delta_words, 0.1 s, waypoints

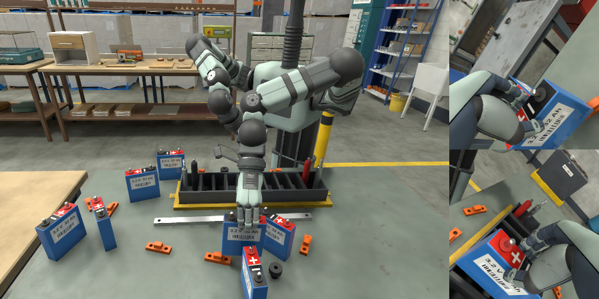R 84 394 726, -2 99 13, 100 1 6, 24, tips 12 21 104, 17 57 105, 4 58 105, -11 58 102. L 50 427 452, -1 100 0, 8 0 100, 24, tips 12 -21 104, 15 -58 105, 2 -58 105, -11 -57 102. Base. Camera 572, 1 47 88, 100 -2 0

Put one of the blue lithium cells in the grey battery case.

R left 2 down 1 near 4 tipaway 0 close 15t503537482i500479492m500488495r501494499 L right 1 up 3 cw 1 close 15t503464483i501524491m501511496r501504499 B500500500
